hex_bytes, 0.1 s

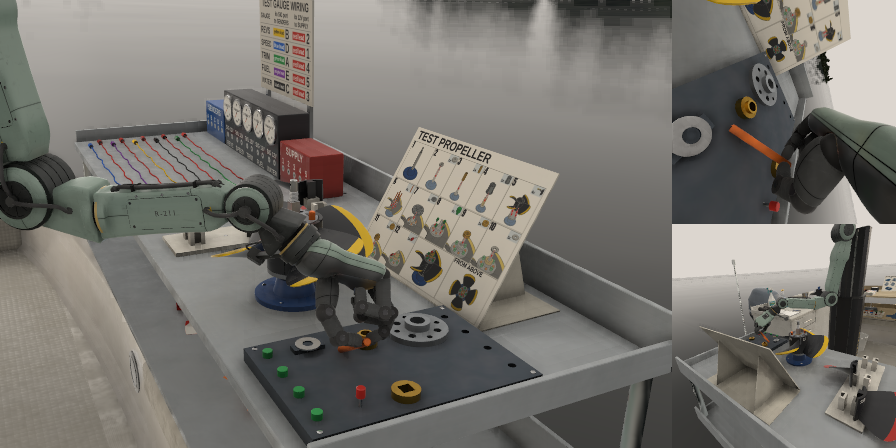R 52 511 931, 24 83 -50, 92 -4 38, 0, tips 23 42 128, 25 67 131, 8 54 76, -13 52 67. Base. Camera 1466, 0 33 94, 100 -1 0

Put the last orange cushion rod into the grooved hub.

8038037AE7E072D810FFF800800800800800800800800800800800800800800800
